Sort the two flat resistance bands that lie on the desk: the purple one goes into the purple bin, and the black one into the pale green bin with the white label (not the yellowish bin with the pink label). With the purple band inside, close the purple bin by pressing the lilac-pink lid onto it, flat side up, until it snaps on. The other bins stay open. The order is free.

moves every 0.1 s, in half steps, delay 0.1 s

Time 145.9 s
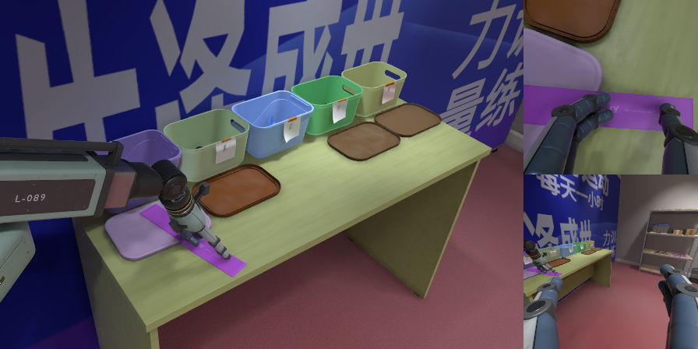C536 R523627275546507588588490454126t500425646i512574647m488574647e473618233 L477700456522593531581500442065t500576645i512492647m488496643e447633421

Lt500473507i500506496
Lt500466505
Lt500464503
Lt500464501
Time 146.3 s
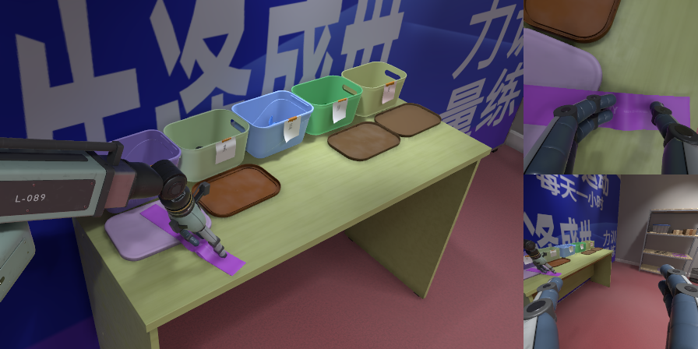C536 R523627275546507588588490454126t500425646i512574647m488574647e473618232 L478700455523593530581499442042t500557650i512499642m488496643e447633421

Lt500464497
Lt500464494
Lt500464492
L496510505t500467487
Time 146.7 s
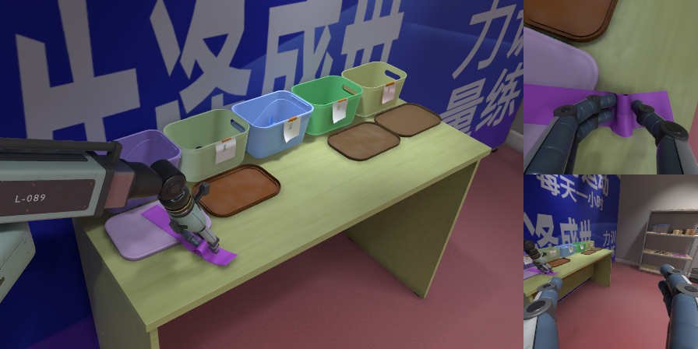C536 R523627275546507588588490454126t500425646i512574647m488574647e473618232 L478700455524592530581498442010t500525649i512499642m488497643e447633421

L497508503t500469484
Lt500471483
Lt500476489
Lt500480492
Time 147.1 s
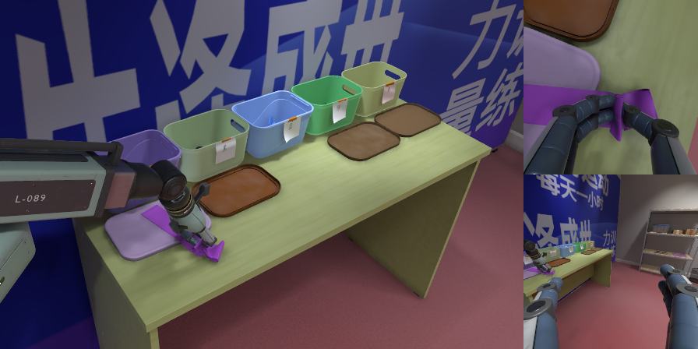C536 R523627275546507588588490454126t500425646i512574647m488574647e473618233 L478700455523593530581499442000t500513644i512497642m488497642e447633421

Lt500482493
hold
Lt500483492
L496500505
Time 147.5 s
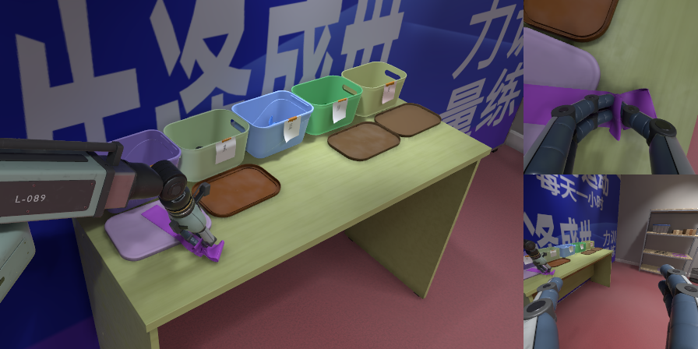C536 R523627275546507588588490454126t500425646i512574647m488574647e473618233 L478700455523593530581499442000t500512646i512496642m488496643e447633421

L495484506
L491458511
L488420514500502500500
L486388520500504500500
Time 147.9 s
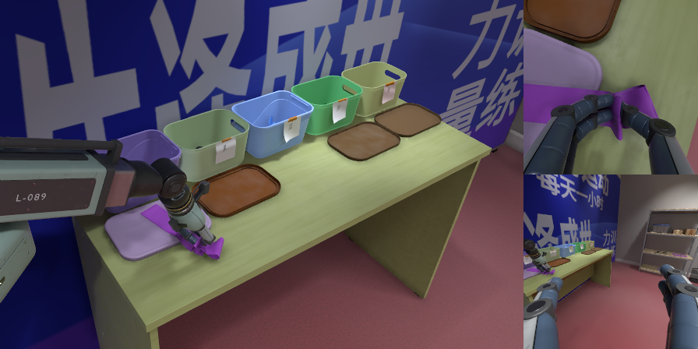C536 R523627276546507588588490454126t500425646i512574647m488574647e473618233 L477698456522593530581500442000t500512646i512496642m488495643e447631421

L484370531500506500500
L483362543
L479360550500506500500
L472360552
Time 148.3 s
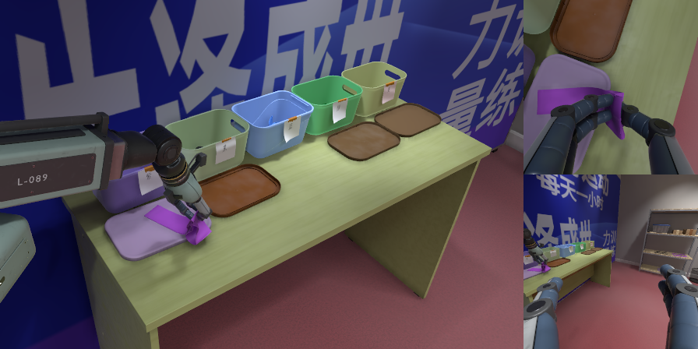C536 R523627275546507588588490454126t500425646i512574647m488574647e473618233 L475680460523593530580500440000t500512646i512496642m488495643e444617424

L462362552503506500500
L453362550503506500500
L446364546502506501500
L440364541500506500500
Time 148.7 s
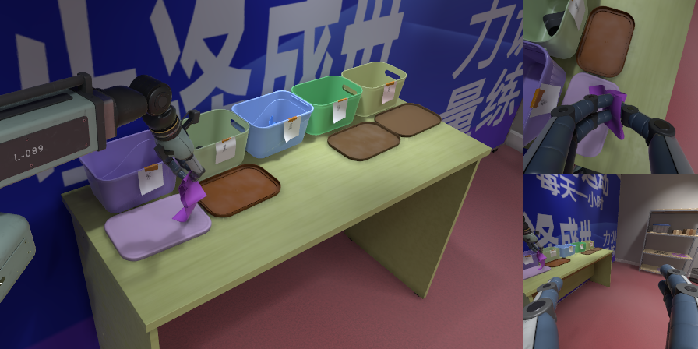C536 R523627275546507588588490454126t500425646i512574647m488574647e473618233 L469657469524592530578500437000t500512646i512496642m488495643e438597431

L433366533500506500500
L433368530
L438372534500504500500
L449384536500504500500
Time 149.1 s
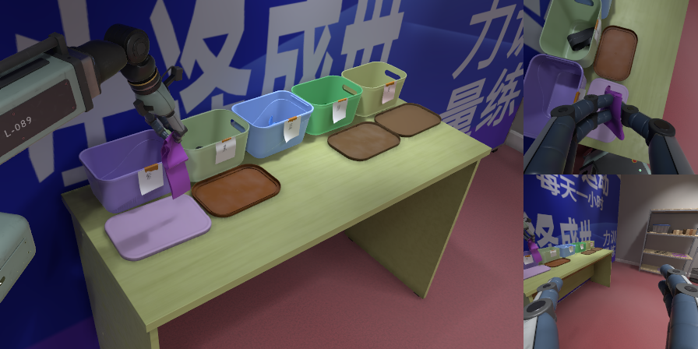C536 R523627275546507588588490454126t500425646i512574647m488574647e473618233 L459636474525592529576500435000t500511646i512496642m488495643e430582436

L460406532500504500500
L472434524
L484462513
hold
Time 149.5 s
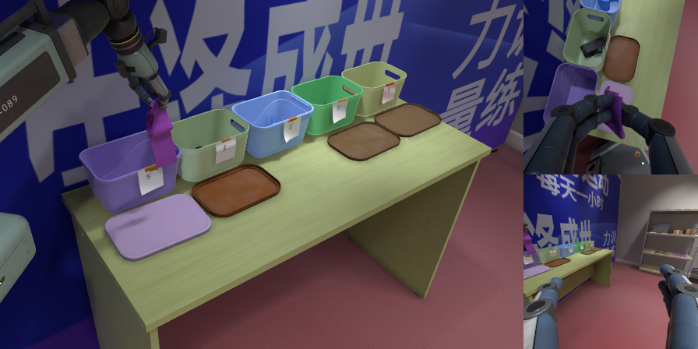C536 R523627275546507588588490454126t500425646i512574647m488574647e473618233 L453623479526592528575500434000t500511646i512496642m488495643e427573440

L499492502
hold
hold
hold
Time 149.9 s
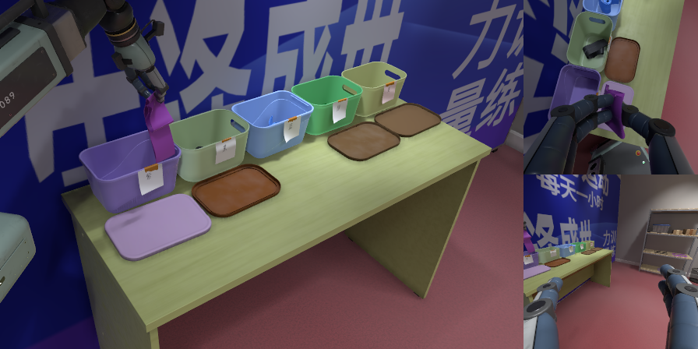C536 R523627275546507588588490454126t500425646i512574647m488574647e473618233 L453621480525592528575500434000t500511646i512496642m488495643e426572441

hold
hold
hold
hold
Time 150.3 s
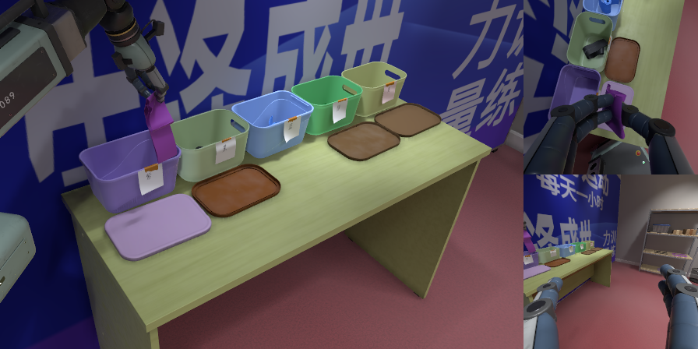C536 R523627275546507588588490454126t500425646i512574647m488574647e473618233 L453621480525592528575500434000t500511646i512496642m488495643e426572441

hold
hold
hold
hold
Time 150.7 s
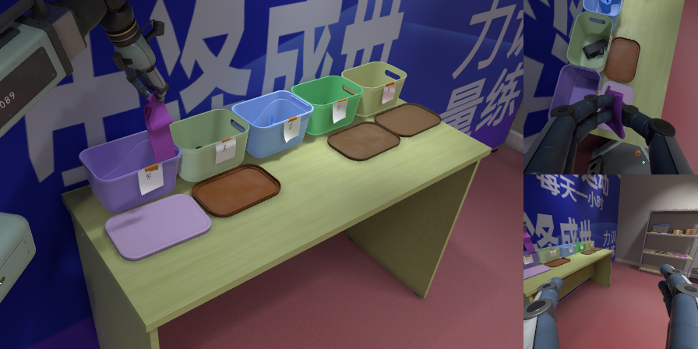C536 R523627275546507588588490454126t500425646i512574647m488574647e473618233 L453621480525592528575500434000t500511646i512496642m488495643e426572441

L500498500
hold
hold
hold
